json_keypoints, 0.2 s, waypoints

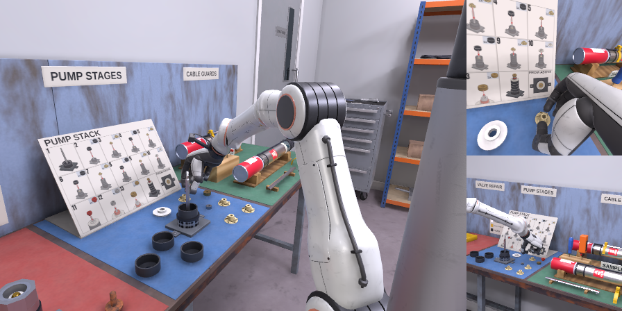R 755 -90 846, 9 37 -93, 97 -25 0, 13, tips 24 42 154, 25 89 156, 8 62 105, -14 57 94, -30 55 84. Camera -103 382 1281, 75 -60 -30, -62 -79 3
{"arm": {"points": [743.7, -133.7, 957.2, 738.9, -85.7, 846.1, 770.5, -93.9, 846.0], "thumb": [24.3, 41.8, 154.2], "index": [24.8, 89.5, 155.8], "middle": [8.5, 62.0, 104.7], "ring": [-14.3, 57.1, 93.5], "little": [-30.4, 55.3, 84.2]}}

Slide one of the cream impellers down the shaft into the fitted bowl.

{"arm": {"points": [753.6, -135.9, 940.3, 751.5, -88.5, 828.9, 782.4, -97.1, 829.3], "thumb": [24.2, 42.4, 154.5], "index": [24.7, 90.8, 156.1], "middle": [8.5, 62.0, 105.7], "ring": [-14.2, 57.1, 94.3], "little": [-29.3, 55.3, 84.3]}}
